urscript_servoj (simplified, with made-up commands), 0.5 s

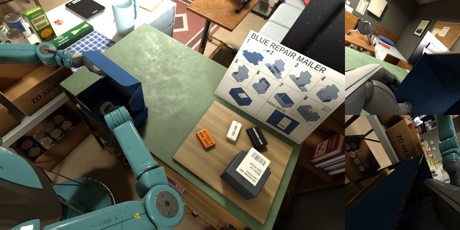R joints 59 35 -81 104 51 -41 -24, 462 -33 19, 39 2 -92, 4 100 3, 65, tips 15 7 124, 21 86 126, 4 88 125. L joints 47 44 -62 91 129 -14 5, 537 74 132, -4 -96 -26, -100 5 0, 8, tips 15 -39 122, 21 -62 124, 4 -64 124. Torso joints 334. Base. Camera 244 -395 720, 45 23 -86, 59 -80 9
right: servoj([1.0335, 0.6027, -1.4119, 1.8112, 0.8868, -0.7192, -0.4128])
right: rq_move(82)
right: set_thumb([0.015, 0.007, 0.124])
right: set_index([0.021, 0.086, 0.126])
right: set_middle([0.004, 0.088, 0.125])
left: servoj([0.8152, 0.7663, -1.0783, 1.5902, 2.2561, -0.2443, 0.0936])
left: rq_move(233)
left: set_thumb([0.015, -0.039, 0.122])
left: set_index([0.021, -0.062, 0.124])
left: set_middle([0.004, -0.064, 0.124])
set_torso([0.334])
set_base([0.000, 0.000, 0.0000])

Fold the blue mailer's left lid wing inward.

right: servoj([1.0217, 0.5887, -1.4282, 1.7761, 0.8842, -0.7195, -0.4198])
right: rq_move(67)
right: set_thumb([0.021, 0.006, 0.125])
right: set_index([0.025, 0.096, 0.125])
left: servoj([0.8472, 0.7306, -1.1008, 1.5496, 2.2521, -0.2447, 0.1019])
left: rq_move(255)
left: set_thumb([0.019, -0.059, 0.112])
left: set_index([0.020, -0.048, 0.119])
left: set_middle([0.004, -0.057, 0.121])
set_base([0.000, 0.000, 0.0002])
